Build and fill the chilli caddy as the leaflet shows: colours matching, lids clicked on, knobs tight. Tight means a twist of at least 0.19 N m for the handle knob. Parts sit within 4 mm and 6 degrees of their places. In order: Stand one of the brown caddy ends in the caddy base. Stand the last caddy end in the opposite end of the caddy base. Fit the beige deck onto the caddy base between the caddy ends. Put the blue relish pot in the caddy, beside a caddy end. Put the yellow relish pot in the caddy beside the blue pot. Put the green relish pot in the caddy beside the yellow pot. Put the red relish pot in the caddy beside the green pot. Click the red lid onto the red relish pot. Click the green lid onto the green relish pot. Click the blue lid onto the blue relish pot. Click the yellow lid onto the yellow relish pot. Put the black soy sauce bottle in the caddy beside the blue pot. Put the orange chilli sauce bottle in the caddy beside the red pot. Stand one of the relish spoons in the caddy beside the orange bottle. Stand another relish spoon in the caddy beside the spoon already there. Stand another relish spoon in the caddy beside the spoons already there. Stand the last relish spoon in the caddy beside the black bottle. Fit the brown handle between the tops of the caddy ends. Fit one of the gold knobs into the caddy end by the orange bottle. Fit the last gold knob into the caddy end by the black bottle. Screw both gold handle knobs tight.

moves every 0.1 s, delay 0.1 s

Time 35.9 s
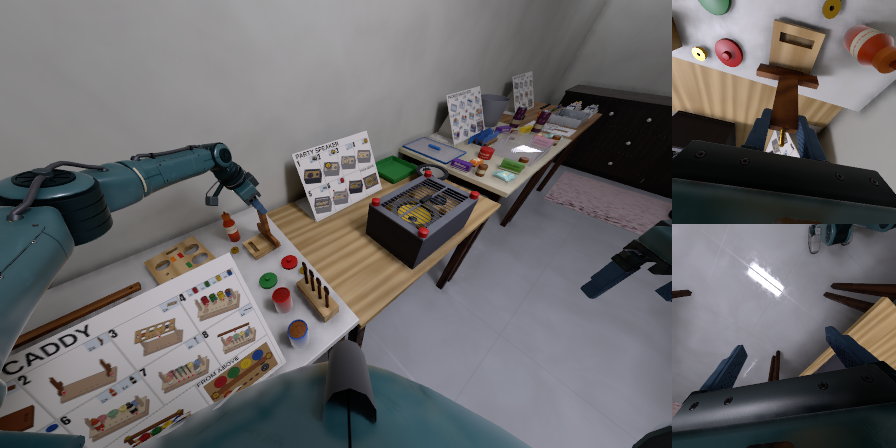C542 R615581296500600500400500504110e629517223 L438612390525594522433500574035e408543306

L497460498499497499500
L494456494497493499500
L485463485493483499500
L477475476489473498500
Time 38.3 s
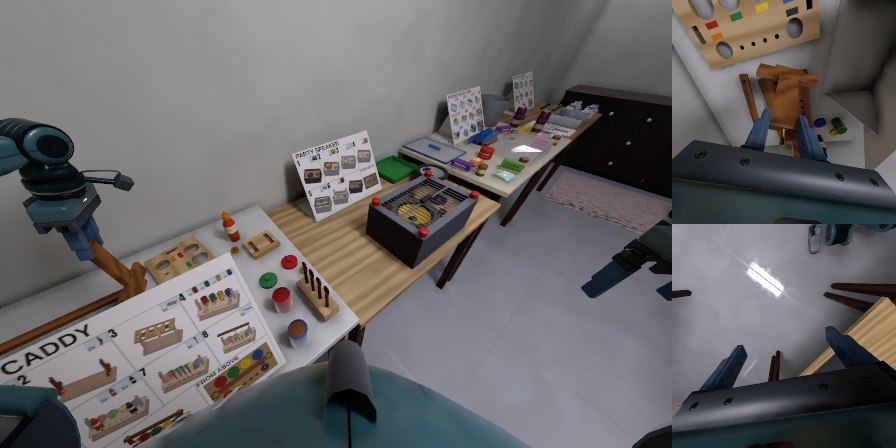C542 R615581296500600500400500504110e629517223 L369587322481596479551491414035e367530259

L478522477501473510500
L486532485500483506500
L493534493500492503500
L498529498
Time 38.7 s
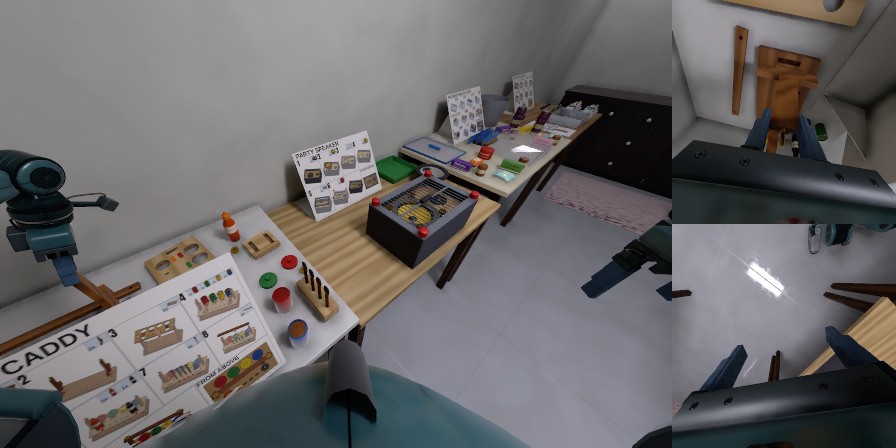C542 R615581296500600500400500504110e629517223 L362597315478594474573498431035e365533255

L500517500
hold
hold
hold
hold
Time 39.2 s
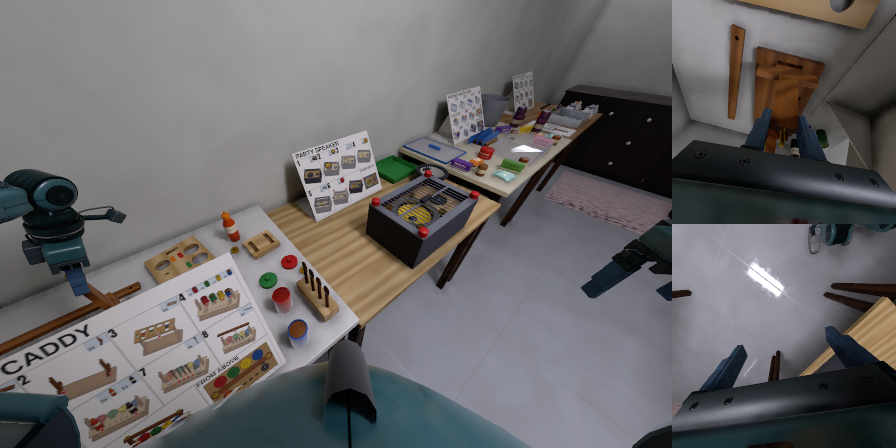C542 R615581296500600500400500504110e629517223 L362603315478594475573499432035e365534256

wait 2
L501506500500500501500
L502512500
L501514499
L500512500
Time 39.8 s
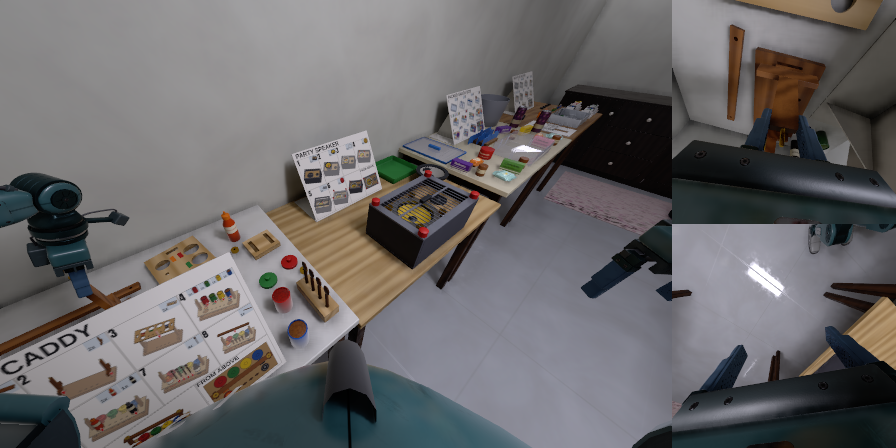C542 R615581296500600500400500504110e629517223 L363606315477594475573499432035e365535257

L500511500
L501510500e500505502
L500507500
L500502500
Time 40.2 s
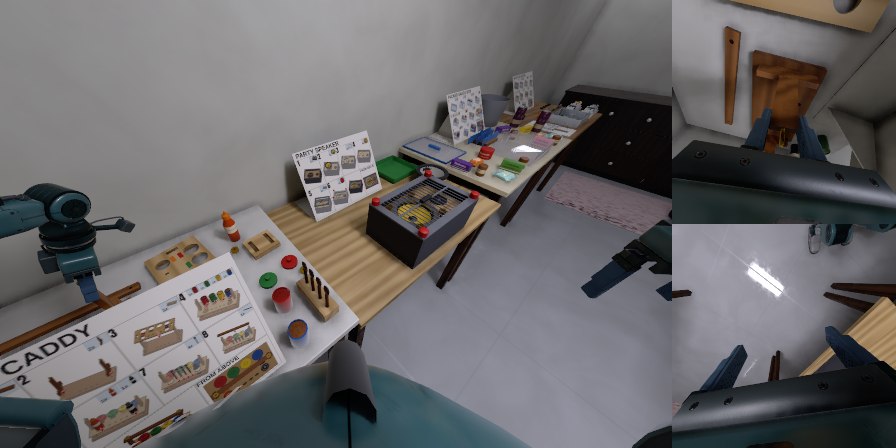C542 R615581296500600500400500504110e629517223 L363611315477594474573499432035e366536258

hold
hold
hold
L500500500500500500525
hold
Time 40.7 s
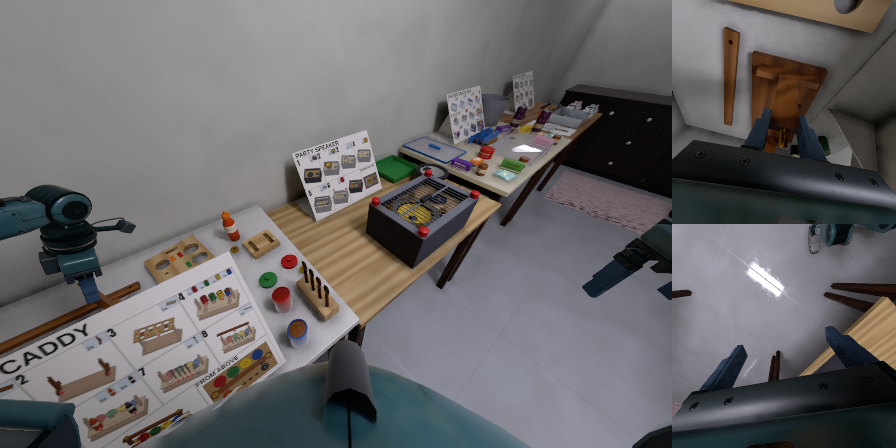C542 R615581296500600500400500504110e629517223 L363611315477594475573499432035e366535258

hold
hold
hold
hold
